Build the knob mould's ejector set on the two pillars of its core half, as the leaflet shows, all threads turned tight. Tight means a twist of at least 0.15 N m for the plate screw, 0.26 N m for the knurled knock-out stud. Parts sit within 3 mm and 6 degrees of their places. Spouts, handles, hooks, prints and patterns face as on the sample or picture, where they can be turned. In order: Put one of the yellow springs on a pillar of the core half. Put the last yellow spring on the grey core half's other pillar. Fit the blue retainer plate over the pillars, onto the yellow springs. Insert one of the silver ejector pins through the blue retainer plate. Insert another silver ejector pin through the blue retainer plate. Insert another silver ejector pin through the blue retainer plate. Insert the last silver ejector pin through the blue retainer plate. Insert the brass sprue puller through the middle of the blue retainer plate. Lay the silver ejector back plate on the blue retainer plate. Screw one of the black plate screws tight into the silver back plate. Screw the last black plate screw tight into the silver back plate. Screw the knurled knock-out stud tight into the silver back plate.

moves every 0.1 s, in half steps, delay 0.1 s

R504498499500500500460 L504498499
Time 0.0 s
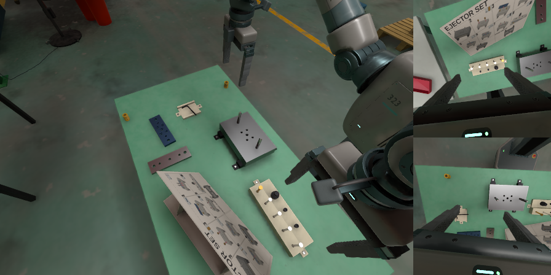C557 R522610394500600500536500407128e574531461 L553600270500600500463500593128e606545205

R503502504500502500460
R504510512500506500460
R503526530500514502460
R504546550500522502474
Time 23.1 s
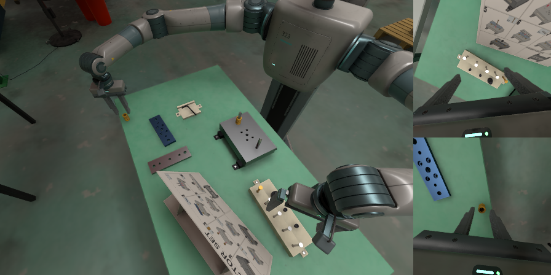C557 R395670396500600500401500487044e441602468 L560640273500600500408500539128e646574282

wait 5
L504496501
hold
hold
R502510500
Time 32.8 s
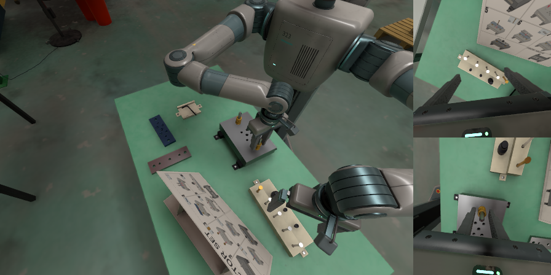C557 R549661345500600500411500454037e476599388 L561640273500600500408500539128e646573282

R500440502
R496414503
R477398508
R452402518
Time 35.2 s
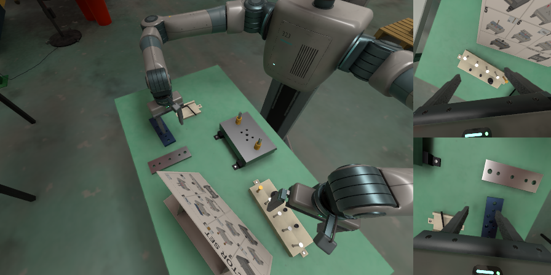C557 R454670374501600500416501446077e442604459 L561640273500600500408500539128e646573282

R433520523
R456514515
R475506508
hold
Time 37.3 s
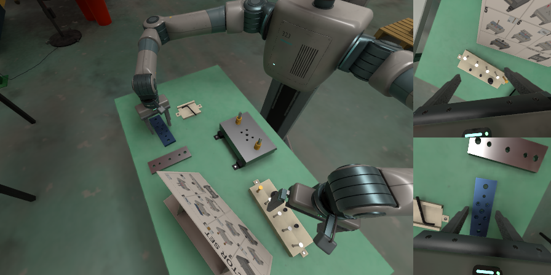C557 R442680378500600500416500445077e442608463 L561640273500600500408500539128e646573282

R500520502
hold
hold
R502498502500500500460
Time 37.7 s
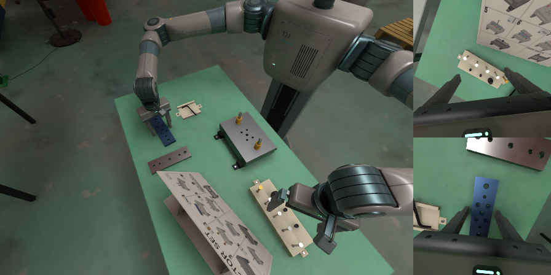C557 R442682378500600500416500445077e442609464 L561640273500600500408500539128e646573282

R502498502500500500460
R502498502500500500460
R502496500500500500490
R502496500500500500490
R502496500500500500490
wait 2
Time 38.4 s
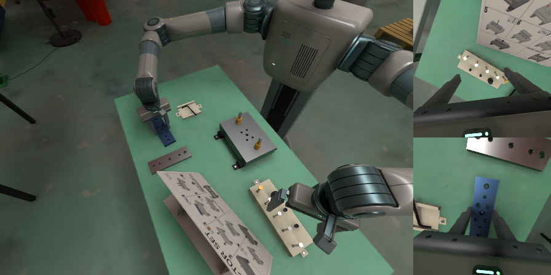C557 R442682378500600500416500445058e442609463 L561640273500600500408500539128e646573282

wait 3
R502484502
R504468501
R516438499e496470490
R536412494e495456485
R571402490500502502500e496460478
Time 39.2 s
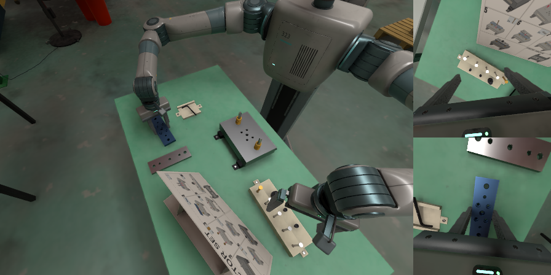C557 R443678378500600500416500445058e442606463 L560640273500600500408500539128e646573282

R607412482e498468466
R630426478500504500500e502478449
R640438477e504482439
R642440476500504500500e505480432
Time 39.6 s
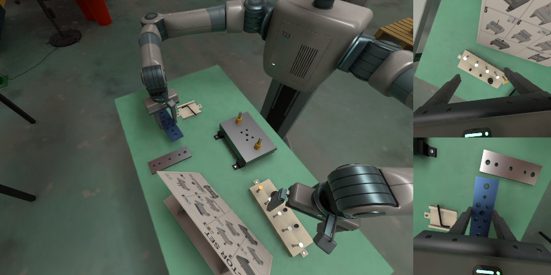C557 R459666375500600500415500447058e442601457 L561640273500600500408500539128e646573282

R644442478500504500500e509480421
R646440478500504500500e514476411
R646440478500504498500e518474404
R646440478500504498500e524472399
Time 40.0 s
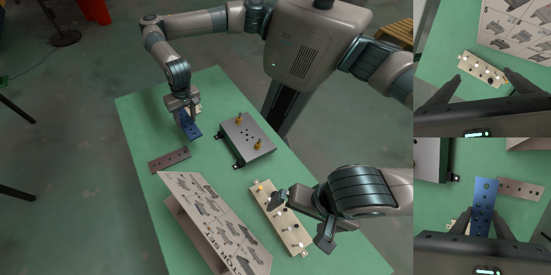C557 R481657371499600500414499449058e443598445 L561640273500600500408500539128e646573282

R644442478500504498500e529466392
R644442478500504500500
R644444478500504500500
R646444478500504500500
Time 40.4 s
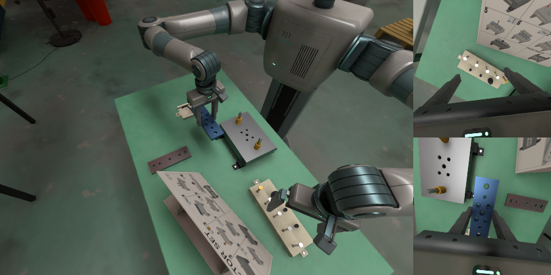C557 R503649368499600500413500451058e448593428 L561640273500600500408500539128e646574282

R646444478
R644452478500504498500
R638464479
R621484482500504498500
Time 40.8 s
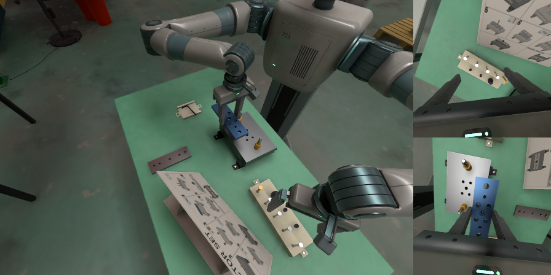C557 R525642364499600500412500453058e458587409 L561640273500600500408500539128e646574282

R599500488
R566514493
R536518498
R514514502
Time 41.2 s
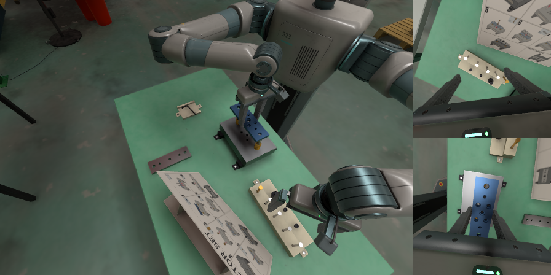C557 R540643361500600500411500454058e466587398 L561640273500600500408500539128e646574282

hold
hold
hold
hold
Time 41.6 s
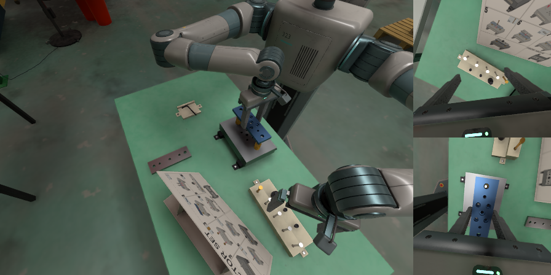C557 R541645361500600500411500454058e466588398 L561640273500600500408500539128e646574282

hold
hold
R499494504
R499494506
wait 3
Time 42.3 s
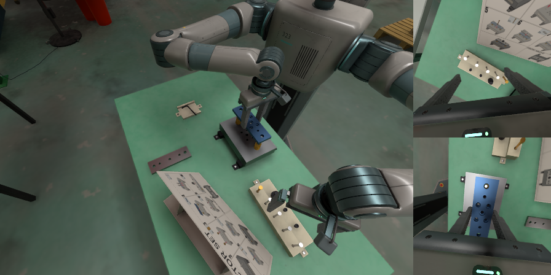C557 R541645361500600500411500454058e466588398 L561640273500600500408500539128e646574282

R501502504
R501510504
R501522504
R499530504
R499534504
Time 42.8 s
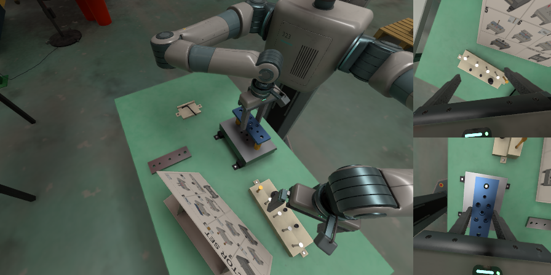C557 R541648361500600500411500454058e466590398 L561640273500600500408500539128e646574282

R501536504
R501532504
R501526504
R501514504
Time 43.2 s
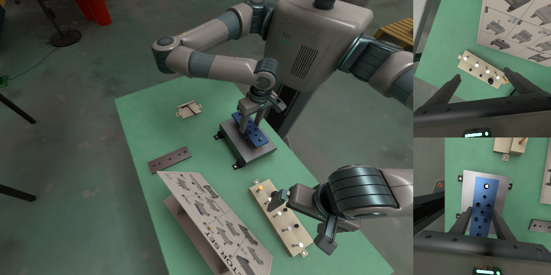C557 R541655361500600500411500454058e466595398 L561640273500600500408500539128e646574282

hold
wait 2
R500494502
hold
R500498502500500500514
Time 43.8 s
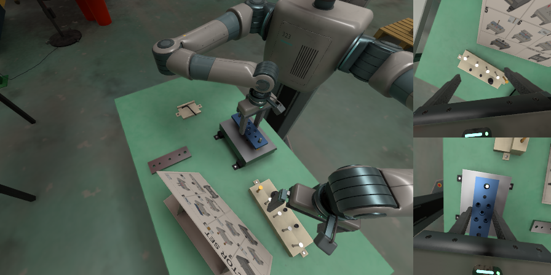C557 R541656361500600500411500454058e466596399 L561640273500600500408500539128e646574282

hold
R499500504
hold
hold
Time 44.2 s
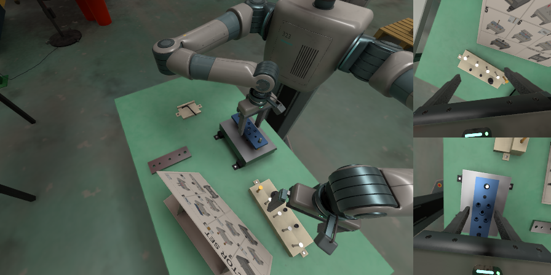C557 R541656361500600500411500454072e465596399 L561640273500600500408500539128e646574282

hold
hold
R501486504 L498502511500496500460
R498472502498502502500 L493508517500492500460
R481452497498510502500 L484520535500482500460
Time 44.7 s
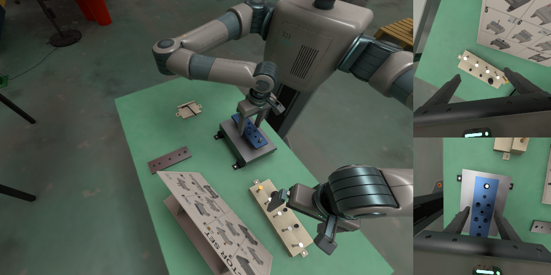C557 R541655362500600500411500454072e465595399 L561641274500600500408500538110e646574282

R458442489498524500500 L476532551500472500460
R413454478500546500500 L470542564500464500460
R377478470500566500506e447484574 L467548568500458500469
R350506462500578500500e445502582 L468548566500460500500
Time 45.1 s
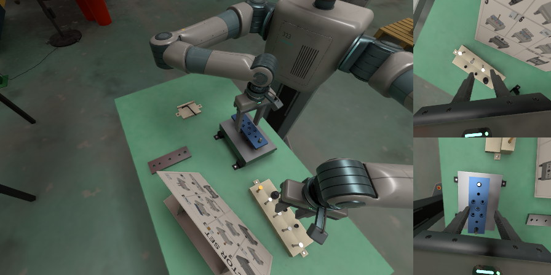C557 R534648359500600500406500467073e461590405 L557646281500600500403500524032e642575282

R341526459500584500500e449514582 L471546558500466500500
R339542458498584500500 L481536542500476500500e471506499
R341554459498584500500 L489528530500484500500e480506499
R341560459498584502500 L495516517e486506498
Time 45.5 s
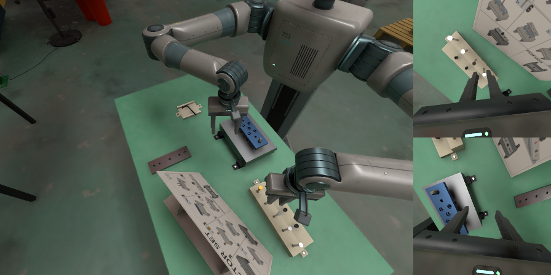C557 R509652352500600501401500511078e453593417 L553653289500600500400500507025e637577282

R341564459498584502500 Le492504499
R341564459498584502500
R345564459498582502500
R354560461498578502500
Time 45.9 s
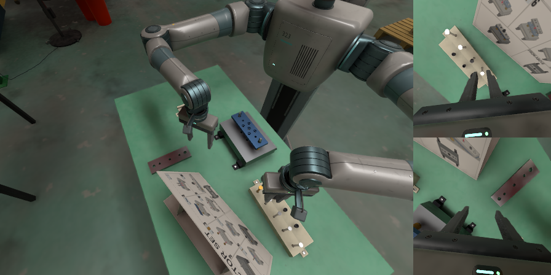C557 R485662346501600500416500554078e450598424 L552655290500600500400500504025e637577282

R366556463498572502500
R386548470498560502500
R407538475498550502500
R434528483498536502500
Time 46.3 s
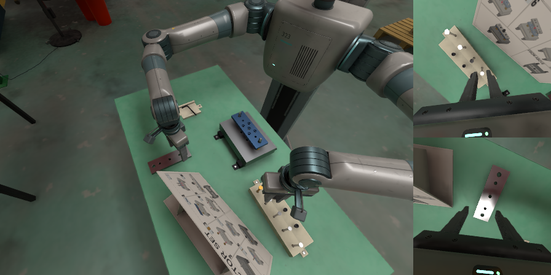C557 R464670340501600500441500581078e450602424 L552655290500600500400500504025e637577282

R456518489498524502500
R477508494
R489502498
hold
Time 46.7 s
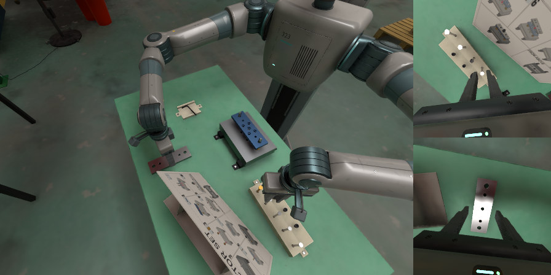C557 R457673338500600500453500588078e451604423 L552655290500600500400500504025e637577282

hold
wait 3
R502498500
hold
hold
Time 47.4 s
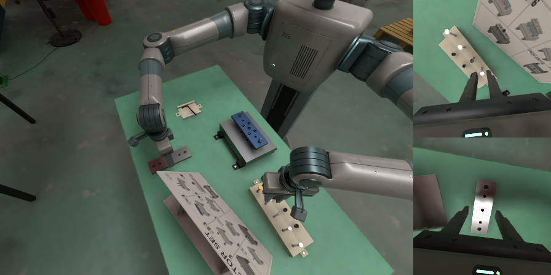C557 R457674338500600500453500588078e451604423 L552655290500600500400500504025e637577282

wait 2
L501508504
L499518506
L499524506
L501524506
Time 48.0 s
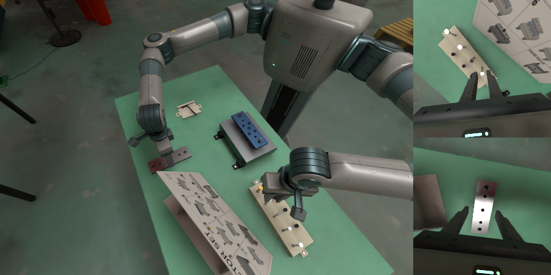C557 R457674337500600500453500588078e451604423 L552656291500600500400500504025e636578281

L501516504
hold
hold
L500500502500500500474
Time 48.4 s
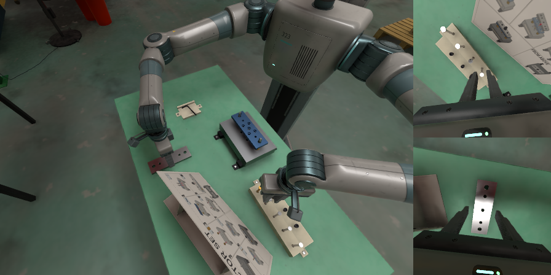C557 R457674337500600500453500588078e451604423 L552659291500600500400500504025e636579281

hold
hold
hold
hold
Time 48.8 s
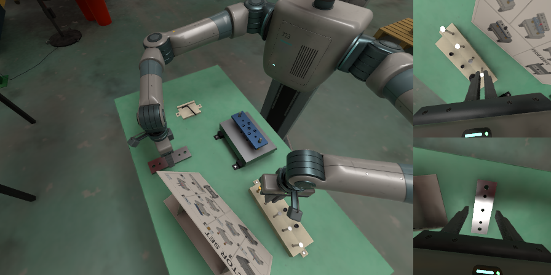C557 R457674337500600500453500588078e451604423 L552659291500600500400500504010e636579281

hold
L502486502
L502474502
L500458502
L500444502
L499424504500498500500
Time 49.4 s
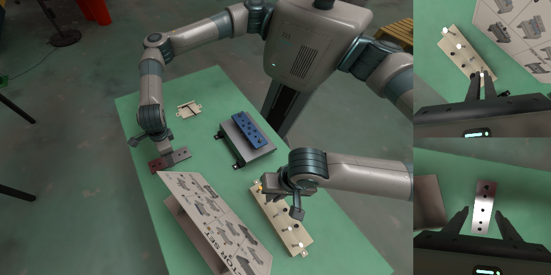C557 R457674337500600500453500588078e451604423 L552655291500600500400500504010e637577282

L500404510
L495390529500494500500e492442512
L491384554500490500500
L482398586500484500500
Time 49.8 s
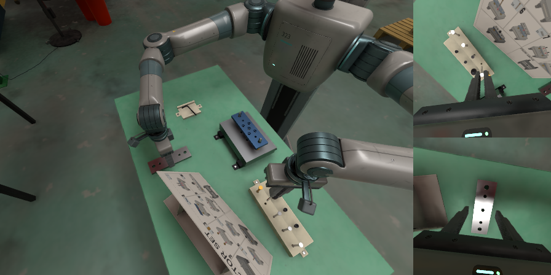C557 R457674337500600500453500588078e451604423 L552639294500600500400500502010e636569283

L476418611500478498500
L473438628502476498500
L470450635502474500500e431444524
L470456639502472500500e427444526
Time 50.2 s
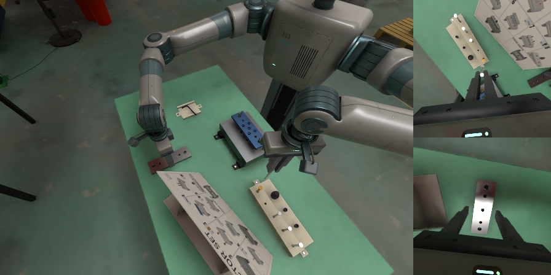C557 R457674337500600500453500588078e451604423 L547628311500600500401500489010e628560286

L471456641500472500500
L473458640500472500500
L471460641500472500500
L471474643502472500500e411450547
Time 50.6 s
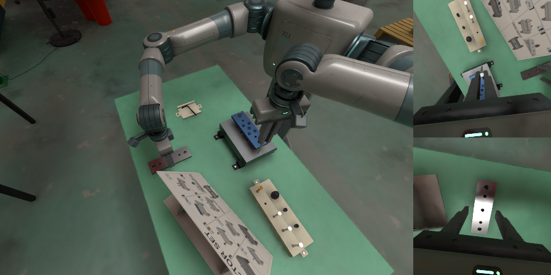C557 R457674338500600500453500588078e451603423 L542622333500600499403500474010e616551292

R502498502 L471490641502472500500e407454552
L472510636502474500500e405464552
L475524628502474500500
L479538605502480502500
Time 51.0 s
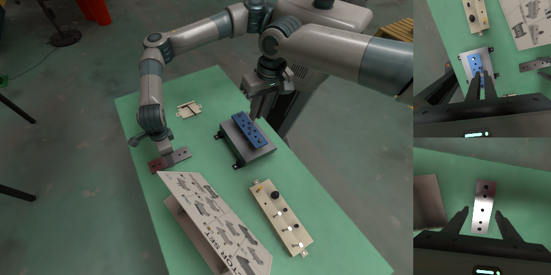C557 R457674338500600500453500588078e451604423 L537622354501600500408500461010e601543300

L485544580502484502500
L492542548
L498536527
L502522512500498500500
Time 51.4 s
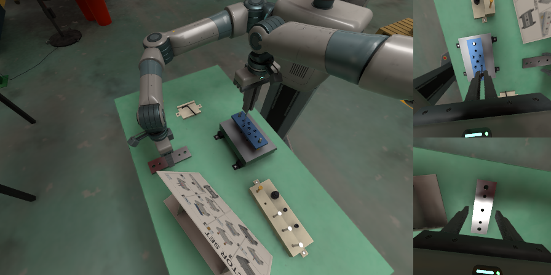C557 R457674338500600500453500588078e451604423 L535628364500600500411500454010e592544304

hold
L502502502
hold
hold
L502500500
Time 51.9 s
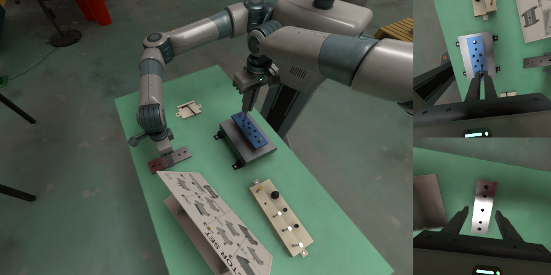C557 R457674338500600500453500588078e451604423 L535630365500600500411500454010e591545304

L502504498
L502510498
L502512498
L502514500
L502514500
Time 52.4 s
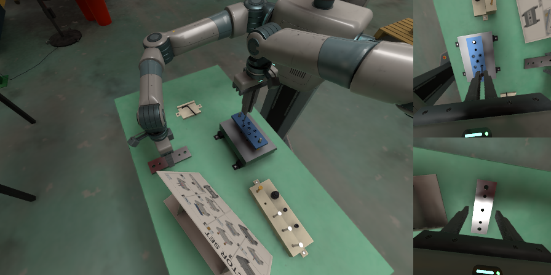C557 R457674338500600500453500588078e451604423 L535631364500600500411500454010e591546304

L502512502
L502508502
hold
hold
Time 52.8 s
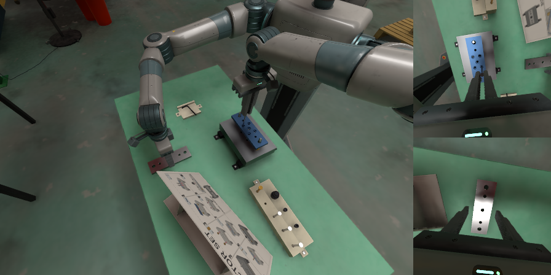C557 R457674338500600500453500588078e451604423 L535633364500600500411500454010e590547303

hold
L502510500
L504522501
L504538501e489520496
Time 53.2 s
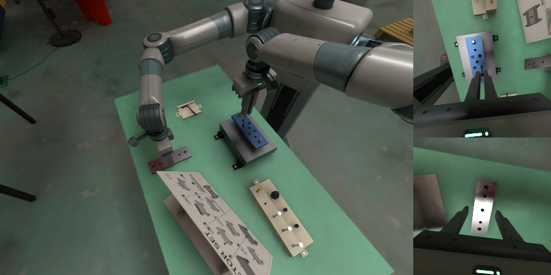C557 R457674338500600500453500588078e451604423 L535635364500600500411500454010e590548303

L504548501
L502554502
L502558502
L502560502
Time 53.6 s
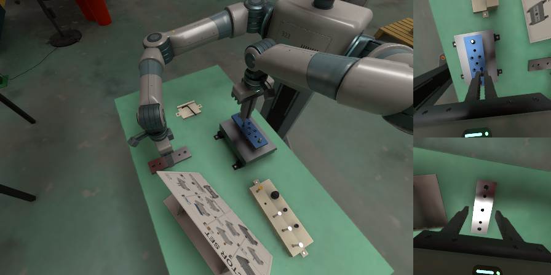C557 R457674338500600500453500588078e451604423 L535643364501600500411501454010e588552303

L502558502
L502550502
L502540502
hold
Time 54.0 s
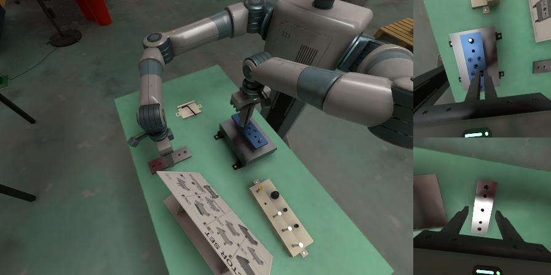C557 R457674338500600500453500588078e451604423 L535651364500600500411500454010e585557302

L502512502
hold
hold
hold
L502498502500500502516
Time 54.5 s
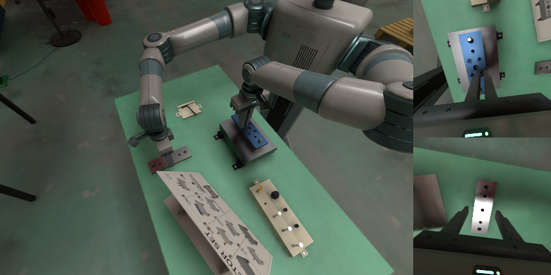C557 R457674338500600500453500588078e451604423 L535653365500600500411500454010e584558302

hold
hold
hold
hold
hold
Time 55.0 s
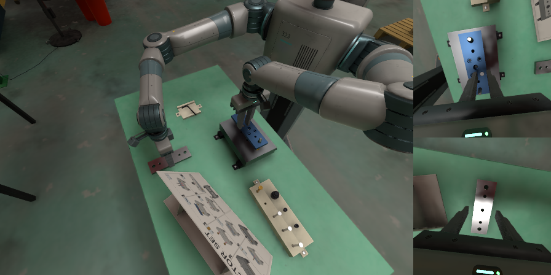C557 R457674338500600500453500588078e451604423 L535653365500600500411500454026e585558301

L502486500
L505472493e514482500
L511452470
L518440440
L529442404
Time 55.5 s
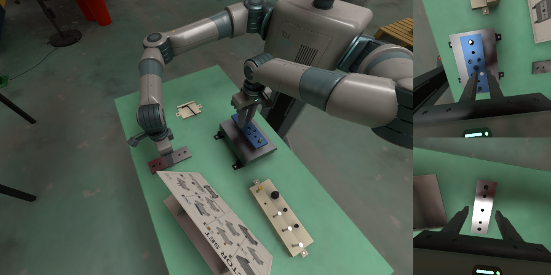C557 R456674338500600500453500588078e451604423 L536647361500600500411500454026e590554300

L537454378
L542472361e621512447
L543488353
L542504351
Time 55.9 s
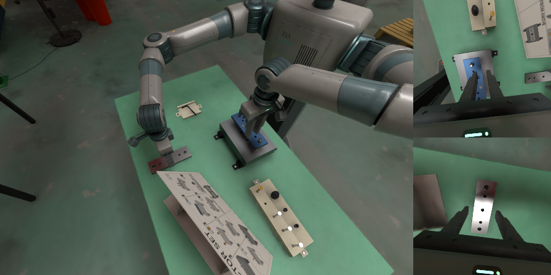C557 R457674337500600500453500588078e451604423 L541642341499600501411500454026e608555292

L543516353498498498500
L543524353
L543528353e591542473
L543530353e587542477
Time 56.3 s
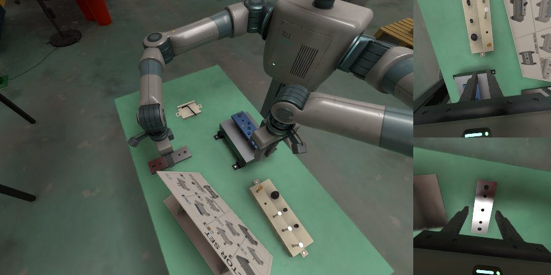C557 R457674338500600500453500588078e451604423 L548645318500600501412500453026e625562286

L541530353e576540483
L541532355e567538487
L540530362
L536530376
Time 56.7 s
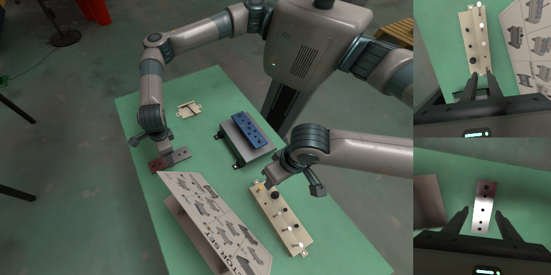C557 R457674337500600500453500588078e451604423 L554650295500600501412500453026e637568283

L530528398
L522522425
L514516451
L510510474
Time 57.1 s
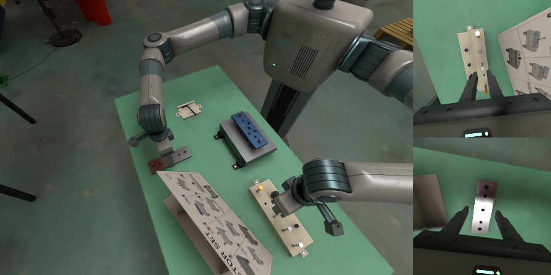C557 R457674337500600500453500588078e451604423 L558654281500600500412500453026e642572283

L504504489
hold
hold
hold
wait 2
